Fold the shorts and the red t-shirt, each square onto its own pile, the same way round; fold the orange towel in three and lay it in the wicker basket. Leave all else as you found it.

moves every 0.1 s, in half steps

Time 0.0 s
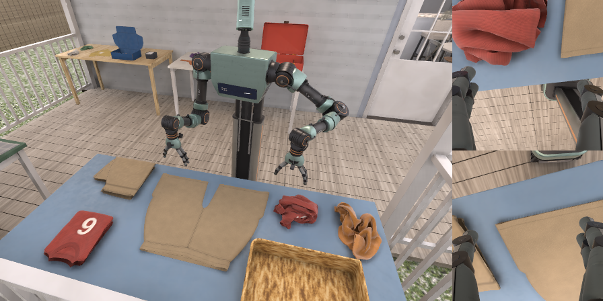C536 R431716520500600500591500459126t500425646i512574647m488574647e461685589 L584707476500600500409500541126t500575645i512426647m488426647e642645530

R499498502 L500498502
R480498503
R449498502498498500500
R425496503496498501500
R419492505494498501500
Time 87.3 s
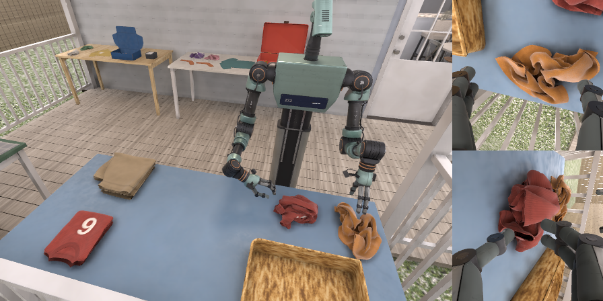C536 R558723462583553481552415488034t500474645i512525647m488525647e529684550 L642697428494596473521528594126t500575645i512426646m488426647e663681509

R499498504
hold
R500496502497496503500t500496501i500504500m500503500
R500494500488488509500
R500490502478480513500t500497500
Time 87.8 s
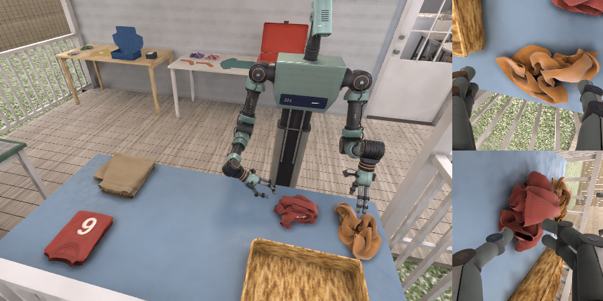C536 R557723462582554482554416493038t500472646i512527647m488527647e529684550 L642697428494596473521528594126t500575645i512426646m488426647e663681509

R500490502477478516500
R499490502477478516500
R499490502479478515500
R499490502479478515500
R498488500479478517500
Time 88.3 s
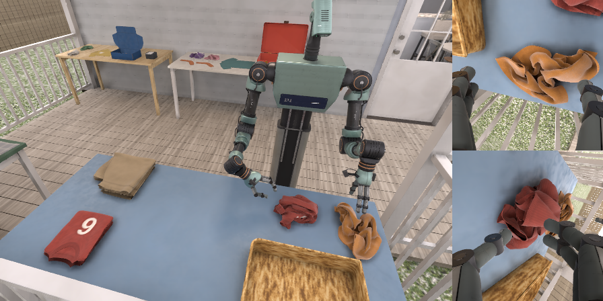C536 R557721462577562486564426521041t500471645i512529647m488528647e531683548 L642697428494596473521528594126t500575645i512426646m488426647e663681509

R497488503479478515500
R495488503479476515500
R495490503479476515500
R494488501479476517500
R492488502481476517500
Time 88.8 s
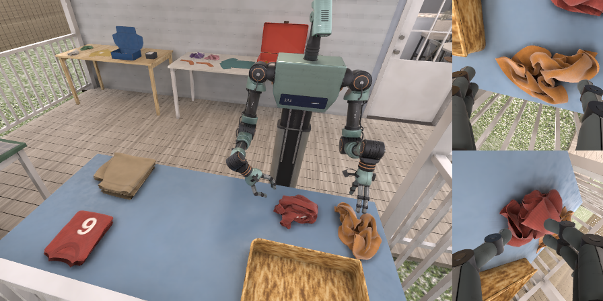C536 R555718462570571489566442548041t500471645i512529647m488528647e532683546 L642697428494596473521528594126t500575645i512426646m488426647e663681509

R492486500481476515500
R492486500481476515500
R492486502481476517500
R490486502481476517500
R490484502483476516500
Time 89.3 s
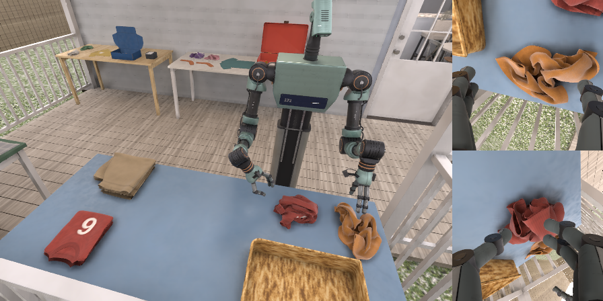C536 R553715462561578491560462570041t500471645i512529647m488528647e534683544 L642697428494596473521528594126t500575645i512426646m488426647e663681509

R488484503483474516500
R488484503483474516500
R490486502487480513500
R496490501493490506500
hold
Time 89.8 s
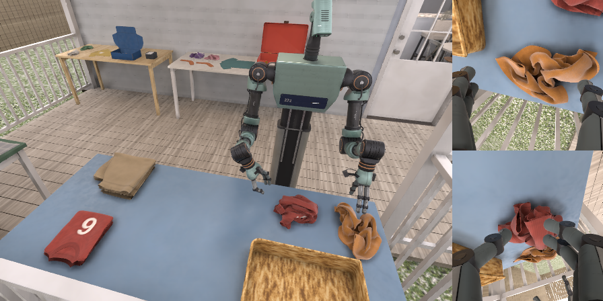C536 R550712462554584491549477584041t500471645i512529647m488528647e536683543 L642697428494596473521528594126t500575645i512426646m488426647e663681509

hold
R499498502500500500500 B500500501
B500501510
R500498502 B500503527
B500505544
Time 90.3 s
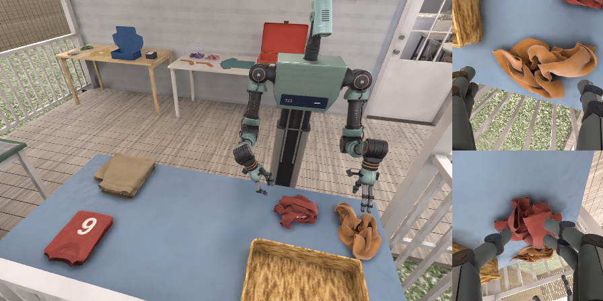C536 R555712460554584494544477587041t500471645i512529647m488528647e537683540 L649696430496596473516528595126t500575645i512426646m488426647e666681511

B499505552
B499505549
B499504537
B500502517
hold
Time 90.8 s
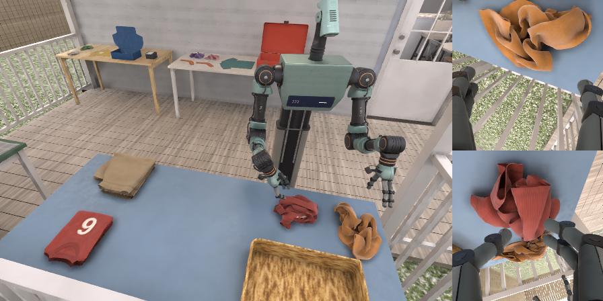C536 R572712454554584501533477592041t500471645i512529647m488528647e544683530 L669697436499596472504528596126t500575645i512426646m488426647e676681520

hold
hold
hold
hold
R512514499508498500500
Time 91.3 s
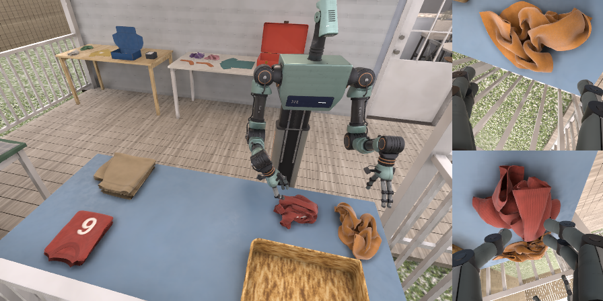C536 R572713454554584501533477591041t500471645i512529647m488528647e543683531 L668697436499596472504528596126t500575645i512426646m488426647e675681520

R520532497516494500500
R525538494520492499500
R523540494520492499500
R518540500516496498500
R512540507510498500500
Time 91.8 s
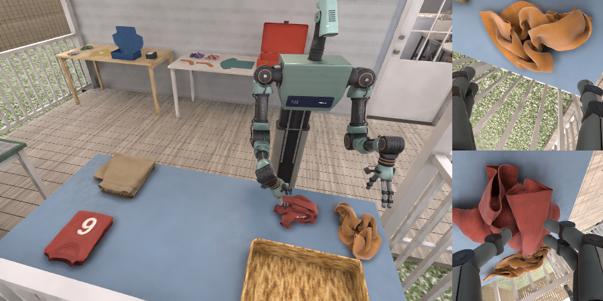C536 R577723453555582518528461588041t500471645i512529647m488528647e549680522 L668697436499596473504528596126t500575645i512426646m488426647e675681520

R505542511
R500540510
R498526509500500500500
hold
hold
hold
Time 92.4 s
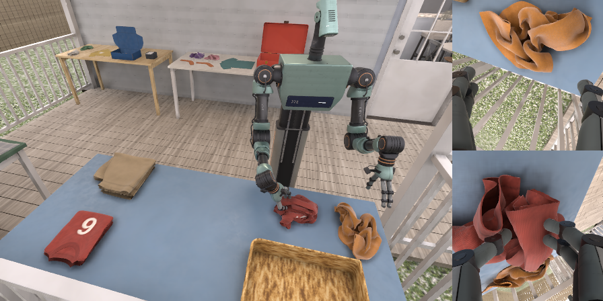C536 R577730455554582519528461588041t500471645i512529647m488528647e549681523 L668697436499596473504528596126t500575645i512426646m488426647e675681520

hold
R500498502
hold
Rt500505500i500495500m500494500
hold
Ri500494500
Rt500505500i500494500m500494500
Rt500505500i500494500m500494500
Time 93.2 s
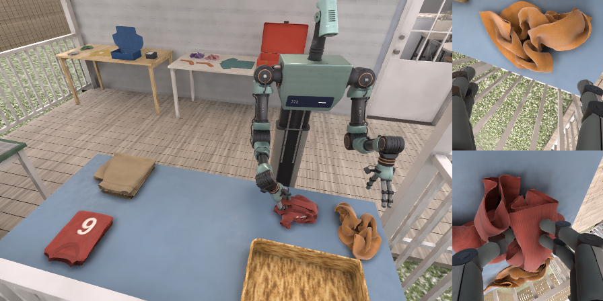C536 R578730455554582519528461588030t500476645i512523647m488522647e549681523 L668697436499596472504528596126t500575645i512426646m488426647e675681520

Ri500494500m500494500
Rt500505500i500494500m500494500
Rt500505500i500494499m500494499
Ri500494499m500494499
Rt500505500i500495500m500494500
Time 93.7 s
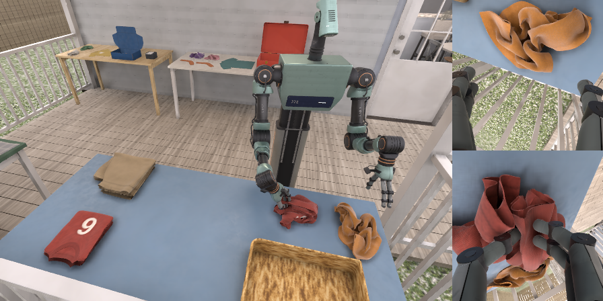C536 R578730455554582519528461588014t500483645i512514646m488513647e549681523 L668697436499596472504528596126t500575645i512426646m488426647e675681520

Rt500505500i500496500m500495500
Ri500496500m500495500
Rt500505500i500495500m500494500
Rt500505500m500495500
Rt500505500i500495500m500494500
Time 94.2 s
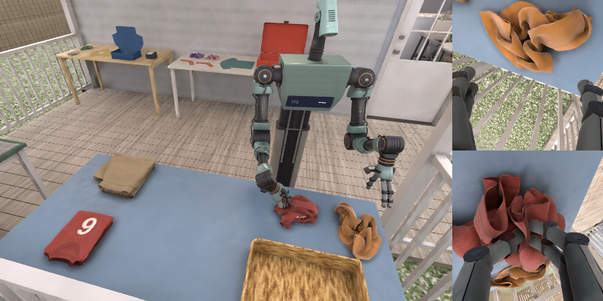C536 R578730455554582519528461588001t500489646i512509647m488507647e549681523 L668697436499596472504528596126t500575645i512426646m488426647e675681520

Rt500505500i500495500m500494499
Rt500506500i500494500m500493499
Rt500502499i500493499
Rt500506497i500495498m500494497
Rt500520490i500485493m500483492
Rt500532481i500477486m500475485
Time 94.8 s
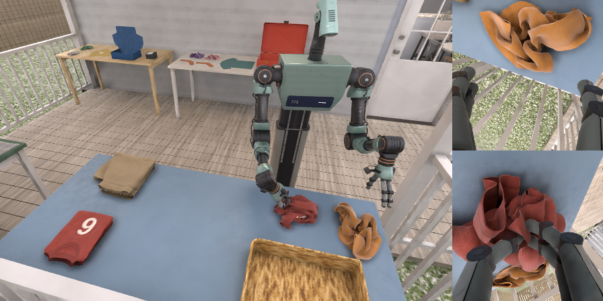C536 R578730455554582519528461588000t500491646i512505647m488504648e549681523 L668697436499596472504528596126t500575645i512426646m488426647e675681520

Rt500537476i500472483m500471482
Rt500535476m500471482
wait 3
R493478506492514502500
R486458510487526505500
R482444512485534506500
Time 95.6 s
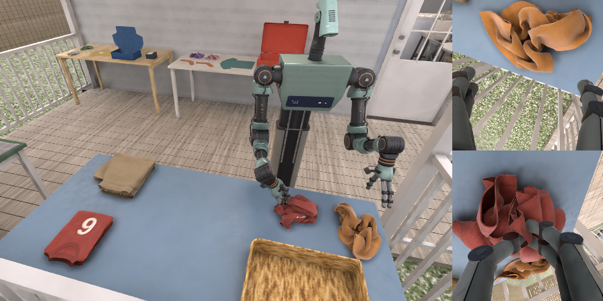C536 R576725455554584508539467586000t500492646i512505647m488504647e548683529 L668697436499596473504527596126t500575645i512426646m488426647e675681520

R482438510486536503500
R481436508490536500500
R481434507491536498500
R482434504493536497500
R484436504495536495500
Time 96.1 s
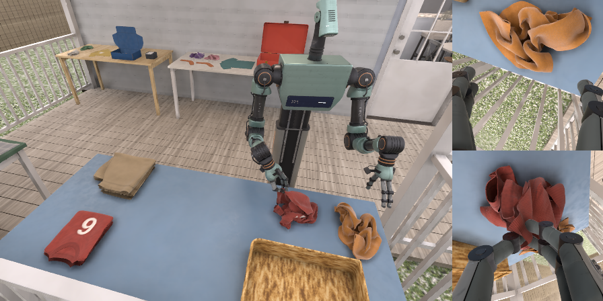C536 R571710456553584485563474573000t500493646i512505647m488504647e543685541 L668697436499596473504527596126t500575645i512426646m488426647e675681520

R486442501498536492500
R485450499502536491500
R486456495505536488500
R486462493507536488500
R486464491509534488500
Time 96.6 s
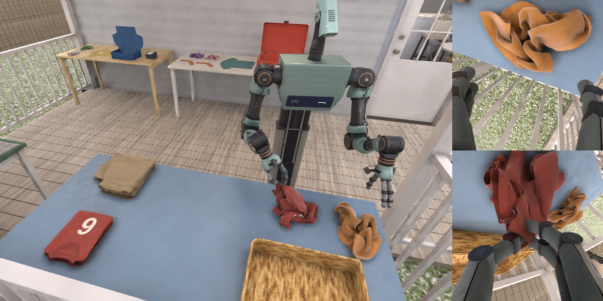C536 R567696454551580469582465545000t500493646i512504647m488504647e536685544 L668697436499596472504528596126t500575645i512426646m488426647e675681520

R485462489509534488500
R485462489509532486500
R485460489508534484500
R485460487508532484500
R485458487508532484500
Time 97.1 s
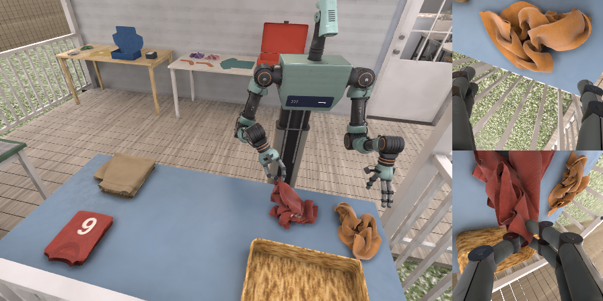C536 R563686450551576460586451516000t500493646i512504647m488503647e527682542 L668696436499596472504528596126t500575645i512426646m488426647e675681520

R484456485508532484500
R485456487508532484500
R484452485508532482500
R485452487509530479500
R485452487509530479500
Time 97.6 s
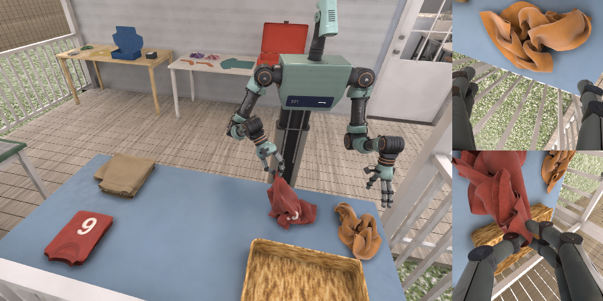C536 R559674446550571452577437487000t500493646i512504647m488503647e517678539 L668697436499596472504528596126t500575645i512426646m488426647e675681520

R487450487509532479500
R487448487508530480500
R487446487508530480500
R487444489509528477500
R487446489509528477500
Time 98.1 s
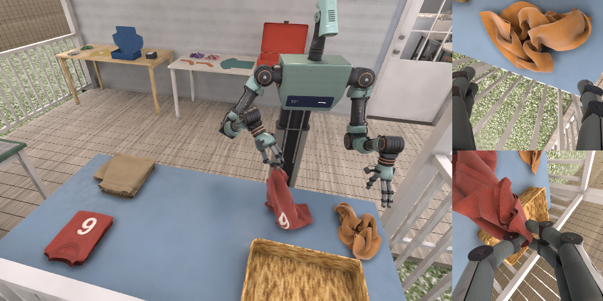C536 R555661442550566444557426463000t500493646i512504647m488502647e507672534 L668697436499596472504528596126t500575645i512426646m488426647e675681520

R487444489509528475500
R488442491509528475500
R488440493509526475500
R488440493509526475500
R488440495508526473500
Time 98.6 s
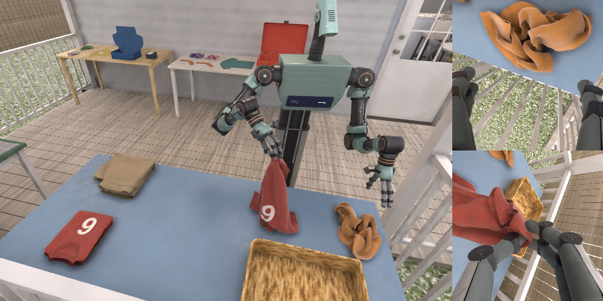C536 R552645439549560437528421446000t500493646i512504647m488502647e498664529 L668697436499596472504528596126t500575645i512426646m488426647e675681520

R488438495508526473500
R487438497508524473500
R487434497508524471500
R488434501508524471500
R490434500508524471500
